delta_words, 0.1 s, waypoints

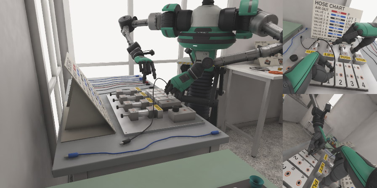R 39 227 924, 12 91 -39, 42 -41 -81, 72, tips 15 -12 123, 15 105 124, 6 44 75, -10 40 66, -21 39 60. L 133 275 900, -35 72 60, 79 -13 61, 1, tips 12 -36 125, 16 -59 127, 6 -45 64, -10 -43 56, -22 -42 51. Base. Camera 365, 0 31 95, 100 0 0

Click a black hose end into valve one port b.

R right 0t500500500i501500501m500500500r500499501l500500500 L up 1 tipaway 0 close 1t502488496i502513496m500500500r500501500l500500500 B500500500
